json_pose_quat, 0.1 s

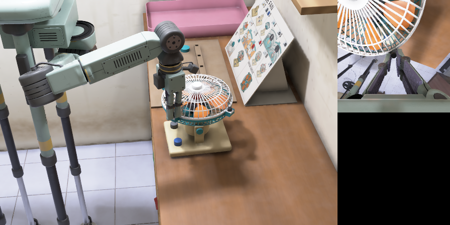R 538 -246 186, 0 0 -100, 45 -89 0, 12. Base. Camera 578 -1473 1084, -3 81 -59, 100 2 -3
{"arm": {"position": [0.538, -0.246, 0.186], "rotation": [0.001, -0.973, -0.232, -0.002], "gripper": 0.012}, "base": [0.000, 0.000, 0.000]}

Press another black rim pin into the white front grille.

{"arm": {"position": [0.538, -0.246, 0.187], "rotation": [0.001, -0.973, -0.232, -0.001], "gripper": 0.000}}
